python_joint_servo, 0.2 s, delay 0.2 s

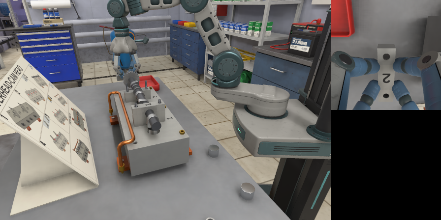R joints 23 -15 22 80 -1 78 -74, 629 -121 137, 0 0 -100, 38 92 0, 31, tips 0 -24 156, 26 0 157, 0 26 157, -25 0 156. Torso joints 544. Base. Camera 386 738 413, 8 -88 -47, -100 -8 -3
arm.servo_j([0.404, -0.267, 0.390, 1.397, -0.016, 1.358, -1.298])
arm.gripper.move(0.031)
arm.move_thumb(0.000, -0.024, 0.156)
arm.move_index(0.026, 0.000, 0.157)
arm.move_middle(0.000, 0.026, 0.157)
arm.move_ring(-0.025, 0.000, 0.156)
torso.move(0.544)
base.move(0.000, 0.000, 0.000)

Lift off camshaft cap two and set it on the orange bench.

arm.servo_j([0.422, -0.297, 0.471, 1.606, -0.001, 1.063, -1.299])
arm.gripper.move(0.016)
arm.move_thumb(0.000, 0.006, 0.138)
arm.move_index(-0.020, 0.000, 0.122)
arm.move_middle(0.001, -0.020, 0.122)
arm.move_ring(0.020, 0.000, 0.123)
